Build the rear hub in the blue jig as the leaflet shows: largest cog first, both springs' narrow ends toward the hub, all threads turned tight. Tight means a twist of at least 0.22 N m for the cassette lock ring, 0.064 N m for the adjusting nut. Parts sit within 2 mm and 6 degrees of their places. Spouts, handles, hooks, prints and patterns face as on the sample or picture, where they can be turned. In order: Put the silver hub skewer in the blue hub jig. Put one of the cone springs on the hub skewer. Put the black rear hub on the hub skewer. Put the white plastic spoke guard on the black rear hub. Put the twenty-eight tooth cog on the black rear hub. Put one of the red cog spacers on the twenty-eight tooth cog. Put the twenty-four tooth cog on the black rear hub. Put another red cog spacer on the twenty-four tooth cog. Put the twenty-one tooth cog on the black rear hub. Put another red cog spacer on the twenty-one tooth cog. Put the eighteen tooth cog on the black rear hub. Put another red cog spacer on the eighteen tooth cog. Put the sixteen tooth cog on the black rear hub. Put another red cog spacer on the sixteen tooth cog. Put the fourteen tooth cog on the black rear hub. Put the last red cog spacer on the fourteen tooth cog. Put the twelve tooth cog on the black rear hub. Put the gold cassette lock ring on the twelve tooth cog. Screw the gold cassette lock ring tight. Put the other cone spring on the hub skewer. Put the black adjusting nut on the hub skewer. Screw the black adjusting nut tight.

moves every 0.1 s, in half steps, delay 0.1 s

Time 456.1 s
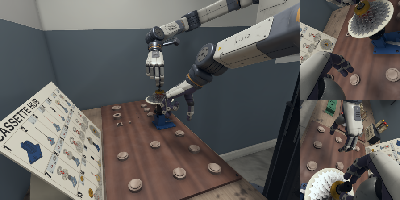C520 R510544422500600499504499400024t515528624i524566625m506567625r490540566l479539560e562476501 L524564378500600500584500446061t515492624i524415625m506415625r490460566l479461560e574487292

R500502497500430500500
R500500500500458500500
hold
hold
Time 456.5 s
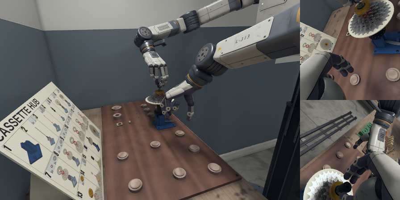C520 R510544421501600498550497413024t515528624i524566625m506567625r490540566l479539560e557478488 L524564378500600500584500446061t515492624i524415625m506415625r490460566l479461560e574487292

hold
hold
Rt500503500i500496500m500496500
hold
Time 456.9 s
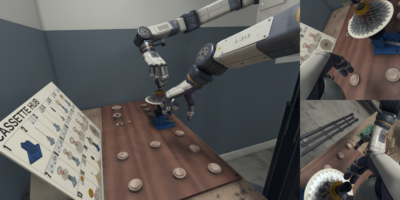C520 R510543421501600498550498414024t515528624i524566625m506567625r490540566l479539560e557478488 L524564378500600500584500446061t515492624i524415625m506415625r490460566l479461560e574487292

Rt500503500m500496500
R501500502500504500500t500503500i500496500m500496500
R501500502500526500500m500496500e507494530
R500500500500552500500t500503500i500496500m500496500
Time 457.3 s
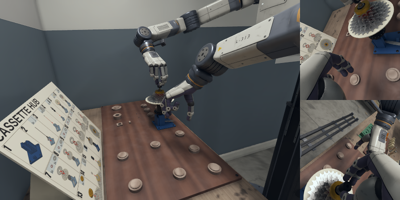C520 R510543421501600498550498413016t515530624i524562625m506562625r490540566l479539560e557478488 L524564378500600500584500446061t515492624i524415625m506415625r490460566l479461560e574487292

R500500500500580500500t500499500i500501500m501500500
R503500500500594500500t501505499i499499500m500499499r500500499l500501499
R503498500500592500500r500500497l501500497e522472567
R502498499500582500500t501506499i499497499m499497499
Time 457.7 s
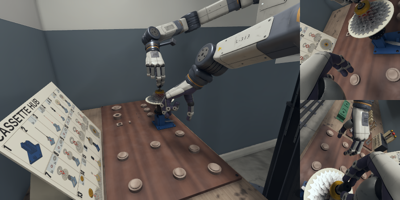C520 R510544421500600499503499400015t515531624i524561625m507561625r490540565l479539560e562476501 L524564378500600500584500446061t515492624i524415625m506415625r490460566l479461560e574487292

R499500498500574500500m500496499r500500497l501500497
R499500498500568500500r500500497l500500497e507482520
R502500499499568498500
R503500500499568498500r499501498l500501498
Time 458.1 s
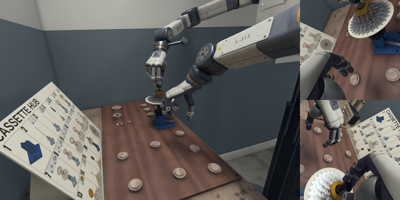C520 R510544421499600499453499412013t515532624i523560625m506560625r491540562l479539556e564470508 L524564378500600500584500446061t515492624i524415625m506415625r490460566l479461560e574487292

R500500500500574500500
R497500500501588502500
R497500500501602502500
R499500498500610500500
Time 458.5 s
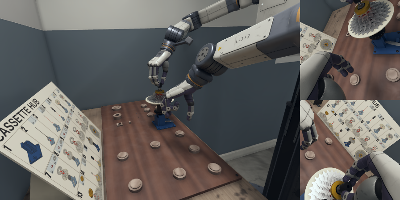C520 R510544421499600500415499447013t513532624i523560625m507560625r490541560l479540554e566477508 L524564378500600500584500446061t515492624i524415625m506415625r490460566l479461560e574487292

R502500499500614500500e488554424
R500500497501616502500
R499500498503610500500
R502502499503592500500e488530411
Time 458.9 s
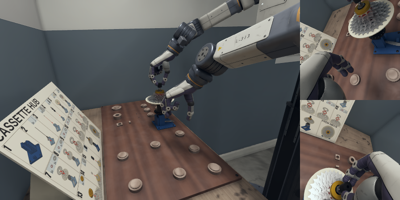C520 R510543421499600499402499521013t513532624i523560625m507560625r490541560l479540554e565488495 L524563378500600500584500446061t515492624i524415625m506415625r490460566l479461560e574487292

R502502499502564499500
R500502500502534499500t505505499r500501499
Rt506504499m500499499
Rr500501500
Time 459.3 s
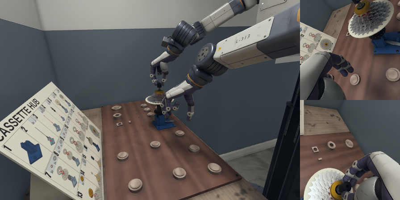C520 R510544421498600500422499563013t513532624i523560625m507559625r490541560l479540554e563493482 L524564378500600500584500446061t515492624i524415625m506415625r490460566l479461560e574487292

Rt503504499
Rt501503500i500498500
Rt500501500i500499500m500499500
Rt500499500i500501500m500501500
Rt500497500i500503500m500503500
Rt500496500i500505500m500505500
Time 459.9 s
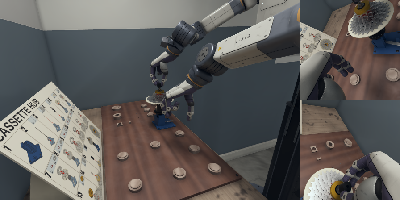C520 R510544421499600501423499564015t515531624i524561625m507560625r490542560l479540554e563493481 L524564378500600500584500446061t515492624i524415625m506415625r490460566l479461560e574487292

R500500500
R500500500500498500500m500504500r500499502l500500502
R500500500500480500500i500502500r500498503l500499503
R500500500500460500500r500498503l501498503
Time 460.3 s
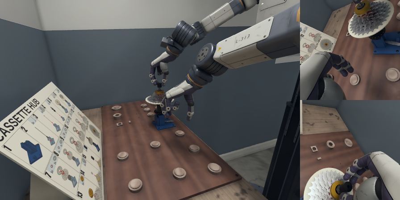C520 R510544421499600501422499563023t515527624i524565625m507565625r490541561l478540555e563493481 L524564378500600500584500446061t515492624i524415625m506415625r490460566l479461560e574487292

R501498502500438500500r500499503l501499503e504478561
R501498502500424500500
R500500503500426500500r500500502
R500500500498438501500r500500502l500500501e509474555
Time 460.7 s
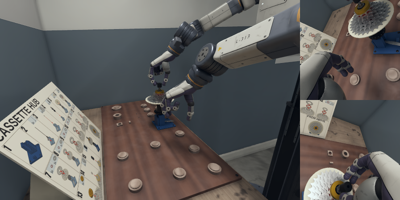C520 R510544421499600501403499523024t515527624i524566625m507566625r490540564l479539558e564489492 L524564378500600500584500446061t515492624i524415625m506415625r490460566l479461560e574487292

R500500500498464501500
Rr500501501
R502502499499498498500
hold
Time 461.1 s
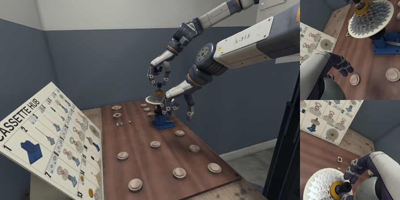C520 R510543421498600500400498501024t515527624i524566625m507566625r490540566l479539559e565486499 L524564378500600500584500446061t515492624i524415625m506415625r490460566l479461560e574487292

hold
R498500501500500500500t500505500i500496500m500496500
hold
Rt500505500i500496500m500496500
Rt500505500i500495500m500496500
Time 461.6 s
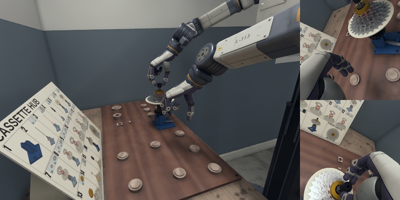C520 R510544421498600500400498501018t515530625i524564625m507563625r490540566l479539559e565486499 L524564378500600500584500446061t515492624i524415625m506415625r490460566l479461560e574487292

Rt500505500m500496500
Rt500500499i500497500m500501500
Rt501511496i499496498m499496498r500500499
Rt502523491i498491496m499491495r500500497l500501498
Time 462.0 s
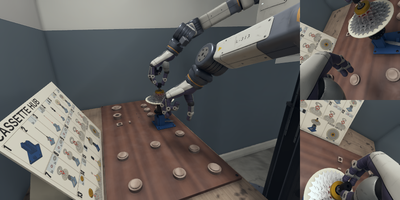C520 R510544421498600500400498501014t515532625i524561626m507561625r490540566l479539559e565486499 L524564378500600500584500446061t515492624i524415625m506415625r490460566l479461560e574487292

Rt503527489i498489495m499488494l501500497
Rt503525490i498488496m500489495r500500497l501501497
Rr500500497l501501497
Rt503525490m500488495r500500497
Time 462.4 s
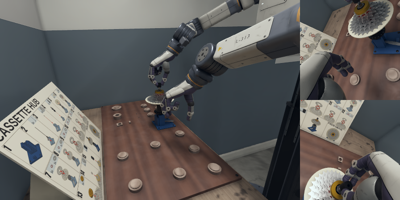C520 R510544421499600500400499501010t515535624i524560625m506560624r490540563l479539557e565486499 L524564378500600500584500446061t515492624i524415625m506415625r490460566l479461560e574487292

Rt503526489i497487495r500500497l500500498
Rr500500497l500500498
Rm499487494l500500498
R500500500500502500500t504527488i497486495r500501498l500501498
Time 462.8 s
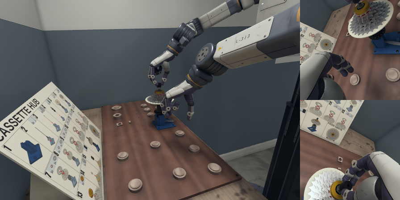C520 R510544421498600500400498501010t515535624i524560625m507561625r490540559l479540554e565486499 L524564378500600500584500446061t515492624i524415625m506415625r490460566l479461560e574487292

R500500500500512500500
R500500500500526500500
R502500499500542500500i498486494r499501499l500501499
R500500500500554500500
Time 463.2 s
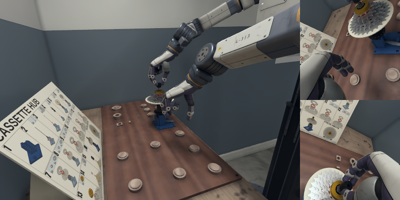C520 R510544421498600500400498509010t514535624i524560625m506561625r490541557l479541552e565487497 L524564378500600500584500446061t515492624i524415625m506415625r490460566l479461560e574487292

R499500498500560500500e489518446
R499500498502560499500t507528488i497488495m499486493r500501499
R500500500502556499500
R500500500500552500500t510528488m499485493r500501499
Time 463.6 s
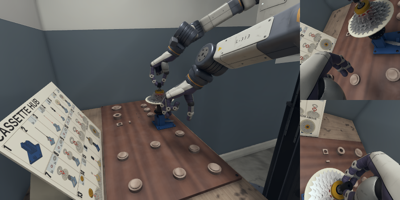C520 R510544421498600501411498546009t511536623i525558624m507561625r490542557l478542551e563491487 L524564378500600500584500446061t515492624i524415625m506415625r490460566l479461560e574487292

R501500502500544500500
R500498500500538500500
R500500500500524500500t513528487m498484492
hold
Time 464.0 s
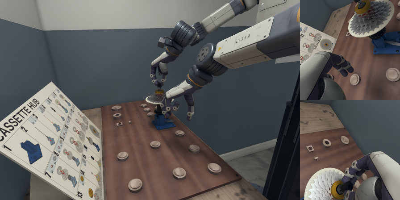C520 R510544421499600501430499572009t509536623i525557624m507562625r490543556l478542551e563494478 L524564378500600500584500446061t515492624i524415625m506415625r490460566l479461560e574487292

Rt516528488m498483492
hold
Rt517528487
Rt510516495i498494498m499490496
Rt501502500i500499500m500499500
Rt500498500i500502500m500502500
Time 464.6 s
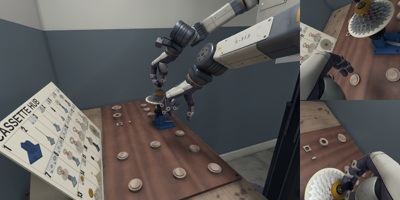C520 R510544421499600501433499574009t508536623i525557624m506562625r490543556l478542551e563494477 L524564378500600500584500446061t515492624i524415625m506415625r490460566l479461560e574487292

R501500502t500496500i500504500m500504500
Rt503493500i500507500m500506500r500499502l500499501
Rt506493500i500508500m500504500r500499504l500498504
Rt506495501i499505501m501500500l500499503
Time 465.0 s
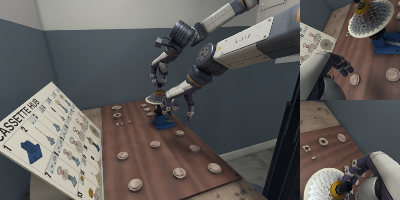C520 R510544421499600501433499575018t508531623i525561624m506566625r490542556l478542551e563494477 L524564378500600500584500446061t515492624i524415625m506415625r490460566l479461560e574487292

Rt504499501m500498500r500499506l501499505
Rr500500504
Rt501501500r500501503l500500503
Rr500500502l500500502
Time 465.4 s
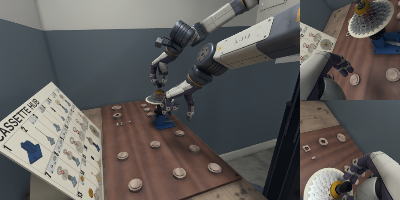C520 R510544421499600501433499575025t514527624i524567625m506566625r490541563l479540557e563494477 L524564378500600500584500446061t515492624i524415625m506415625r490460566l479461560e574487292

Rt501500500
hold
Rr500499501l501500501
R500500500500486500500
R500500500500470500500r500499501e497486531
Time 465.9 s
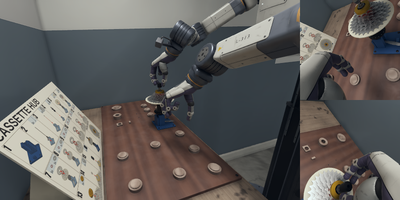C520 R510544421499600501433499574024t515527624i524567625m506566625r490541565l479540559e563494477 L524564378500600500584500446061t515492624i524415625m506415625r490460566l479461560e574487292

R498500501500452500500
R500500503500440500500
R500500503500442500500
R501498502500454500500
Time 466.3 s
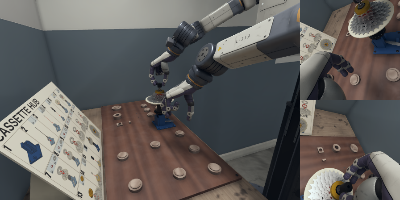C520 R510544421499600501412498547024t515527624i524567625m506566625r490540566l479540559e563492485 L524564378500600500584500446061t515492624i524415625m506415625r490460566l479461560e574487292

R500500500500472500500
hold
hold
hold
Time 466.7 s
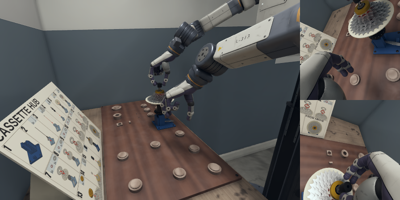C520 R510544421498600501405498531024t515527624i524567625m506566625r490540566l479540559e564490491 L524564378500600500584500446061t515492624i524415625m506415625r490460566l479461560e574487292

hold
Rt500505500i500495500m500495500
hold
Rt500505500i500495500m500495500
Rt500505500i500495500m500495500
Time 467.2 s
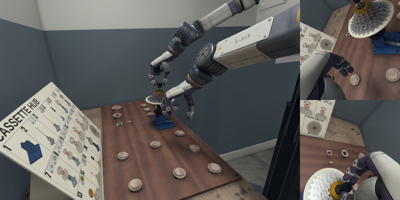C520 R510544421498600501405498532017t515530624i524563625m506563625r490540566l479540559e564490491 L524564378500600500584500446061t515492624i524415625m506415625r490460566l479461560e574487292

Rt500502500i500495500m500495500
Ri500499500m500499500
Rt501512496i499495498m500496497r500500499l500500499
Rt503524491i498491496m500491495r500500497l500500497
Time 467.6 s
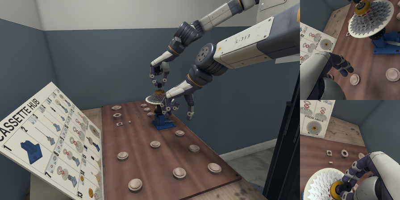C520 R510544421498600501405498532013t515531625i524560626m506559626r490540566l479540559e564490491 L524564378500600500584500446061t515492624i524415625m506415625r490460566l479461560e574487292

Rt504532486i497485494m499486493
Rt504529487r500500497
Rt504529487i497485494m499485493r500500497l501501498
Rl501501498
Rr500500497l500501498
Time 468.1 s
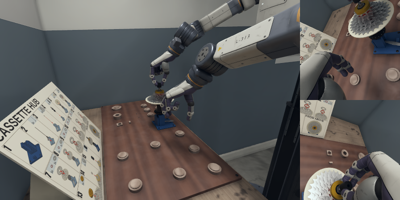C520 R510544421498600501405498532009t515535624i524559625m505559625r490540562l479540556e564490491 L524564378500600500584500446061t515492624i524415625m506415625r490460566l479461560e574487292

hold
Rr500501497l500500498
R500498500500502500500
R500498500500514500500l500501498
R500498500500528500500e494504474
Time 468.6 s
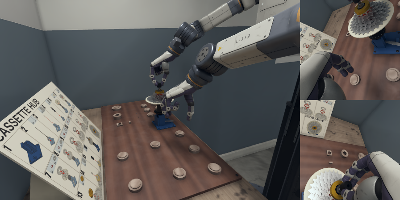C520 R510544421498600501405498532009t515535624i524559625m506559625r490541558l479541553e564490491 L524564378500600500584500446061t515492624i524415625m506415625r490460566l479461560e574487292

R499500498500540500500r499501499l500501498
R499500498500548500500
R502500499500546500500
R502500499500540500500t509528488m500484492r500502499
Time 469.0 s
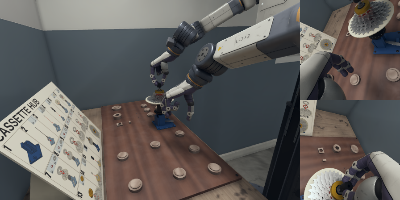C520 R510544421499600501416498554009t511535624i524558625m506560625r490541557l478542551e563492485 L524564378500600500584500446061t515492624i524415625m506415625r490460566l479461560e574487292

R500500500500534500500e496504467
R500500500499528498500t512528488m499482491
hold
R500500500500506500500t514529487
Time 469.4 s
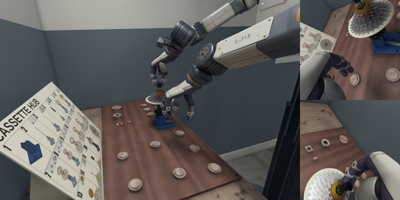C520 R510544421499600501432499573009t509535623i524557625m509560625r490543556l478542551e563493478 L524564378500600500584500446061t515492624i524415625m506415625r490460566l479461560e574487292

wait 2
Rt513524490i497490496m497485492
Rt505510498i499496499m498494498
Rt500499500i500501500m500501500
Rt500497500i500503500m500503500
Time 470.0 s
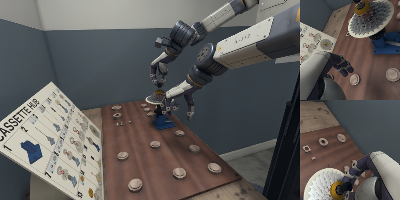C520 R510544421499600501433498574010t509534624i524558625m509561625r490543556l478542551e563494477 L524564378500600500584500446061t515492624i524415625m506415625r490460566l479461560e574487292

Rt501496500i500505500m501505500
Rt504493500i500508500m499507500r500499502l500499501
Rt505495500m498504500r500498506l501498505
Rm498501500r500498504l500498504
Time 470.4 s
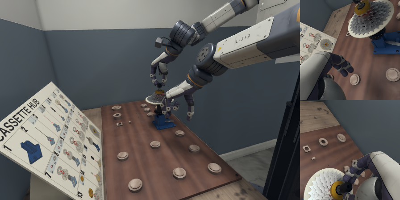C520 R510544421499600501433498575020t510529624i524563625m509566626r490543556l478542551e563494477 L524564378500600500584500446061t515492624i524415625m506415625r490460566l479461560e574487292

Rt503500501r500497504l501499506
Rm499499500r500498504l500499504
Rl501499504
Rl500500502
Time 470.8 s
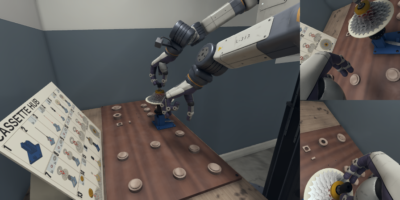C520 R510544421499600501433499575026t514526625i524567625m507567626r490539562l479539557e563494477 L524564378500600500584500446061t515492624i524415625m506415625r490460566l479461560e574487292

Rr500501502
hold
Rt501506500i500496501m500495500
hold
Rt500506500i500495500m500494500
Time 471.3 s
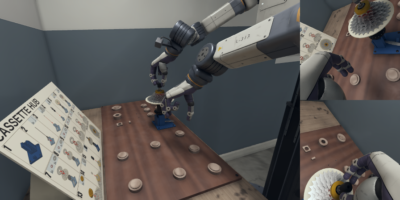C520 R510544421499600501433499575020t515529625i524565626m506564626r490540566l478539559e563494477 L524564378500600500584500446061t515492624i524415625m506415625r490460566l479461560e574487292

Rt500506500i500493500m500494500
Rt500501500i500493500m500499500
Ri499494500m500500499
Rt500506498i499498499m500496498
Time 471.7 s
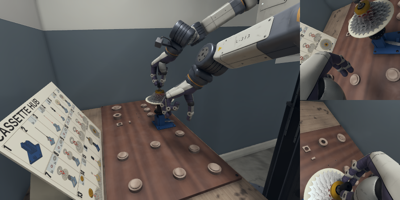C520 R510544421499600501433498575014t515531626i524559626m506561626r490540566l478539559e563494477 L524564378500600500584500446061t515492624i524415625m506415625r490460566l479461560e574487292

Rt501510498i499498499m500495499r500500499l501500499
R500500500500492500500r500500497l501500497
R501498502500476500500t501508498
R501500502500460500500t500508498r500500497
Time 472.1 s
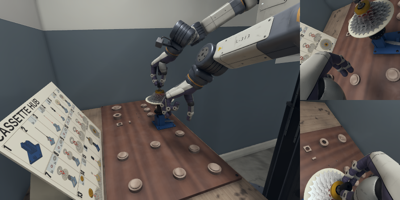C520 R510544421499600501431498572012t515533625i524559626m507561626r490540564l479539557e563494478 L524564378500600500584500446061t515492624i524415625m506415625r490460566l479461560e574487292

R501500502500454500500r500501498l500501498
R500500500500462500500
R500500500500480500500
hold
